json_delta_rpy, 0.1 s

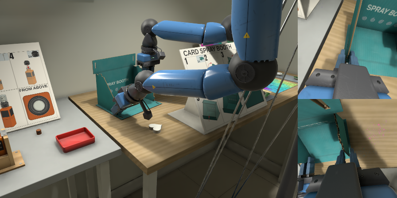R 526 56 93, 4 1 -100, 4 -100 0, 18. L 479 254 25, 72 3 -70, 4 -100 0, 17. Base. Camera -185 698 410, 68 -62 -39, -67 -74 2

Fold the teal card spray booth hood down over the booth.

{"right": {"position": {"x": 0.6, "y": 0.0, "z": 11.0}, "grip": 0.00}, "left": {"position": {"x": -6.8, "y": -0.8, "z": 5.7}, "grip": 0.00}}
